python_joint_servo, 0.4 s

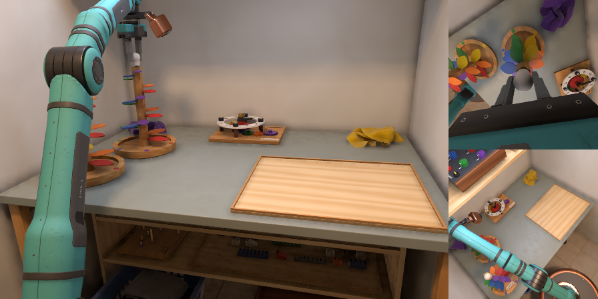R joints -9 26 45 0 108 115, 863 125 365, 1 0 -100, 96 -27 1, 36. Base. Camera -456 -512 456, 93 22 -31, 21 -98 -4
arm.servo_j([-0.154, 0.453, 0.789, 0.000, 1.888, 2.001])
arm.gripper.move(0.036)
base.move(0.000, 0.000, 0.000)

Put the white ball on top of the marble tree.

arm.servo_j([-0.154, 0.456, 0.789, 0.002, 1.896, 1.953])
arm.gripper.move(0.051)
